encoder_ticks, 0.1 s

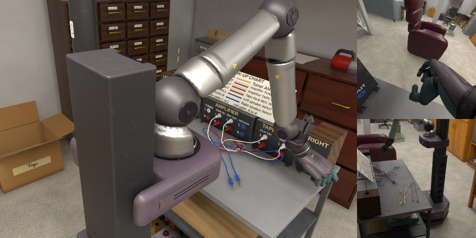R joints 8 60 -7 102 68 -29 16, 565 -210 98, 42 0 -91, 1 -100 0, 14, tips 17 26 106, 17 67 108, 7 43 75, -10 41 66, -21 39 59. Torso joints 820. Base. Camera -344 -416 697, 63 62 -46, 72 -69 6
2138,2731,1970,3205,2819,1720,2230,14,17,26,106,17,67,108,7,43,75,-10,41,66,-21,39,59,820,0,0,2048

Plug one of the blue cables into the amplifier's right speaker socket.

2149,2719,1985,3250,2722,1704,2290,14,17,26,106,16,68,107,7,43,75,-10,41,65,-21,39,59,820,0,0,2048
